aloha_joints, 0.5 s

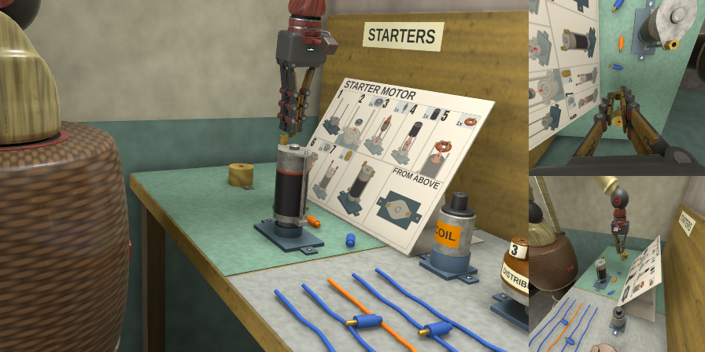R joints -9 6 40 90 9 42 -95, 561 117 184, 1 11 -99, -99 -13 -2, 12. Torso joints 278. Camera 61 -741 347, 44 86 -27, 90 -44 6
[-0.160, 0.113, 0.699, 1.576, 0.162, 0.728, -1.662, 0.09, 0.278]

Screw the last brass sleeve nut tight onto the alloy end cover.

[0.013, -0.056, 0.690, 1.698, 0.043, 0.815, -2.454, 0.06, 0.278]
